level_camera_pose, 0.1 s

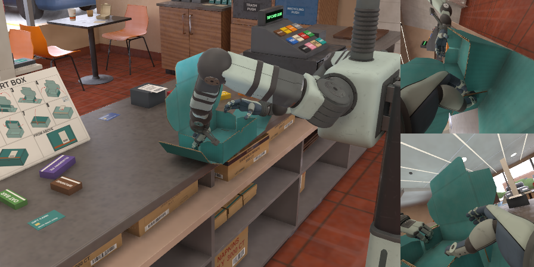R 127 623 1659, -57 16 -80, -79 -35 50, 74, tips 17 -3 104, 18 84 105, 3 83 105, -11 84 102. L -26 667 1462, -42 88 23, -45 1 -89, 0, tips 12 -31 104, 18 -42 105, 3 -45 105, -10 -47 102. Base. Camera 1654, -1 39 92, 100 2 0
R532656665443516420421465550074t500500500i500500500m500500500r500500500 L493667615458588523455501411000t500500500i500500500m500500500r500500500 B500500500

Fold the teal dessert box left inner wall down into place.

R531657665443517419419473552077t493497499 L493667615458588522455501411000t502490497i499506498m500501500r500503499
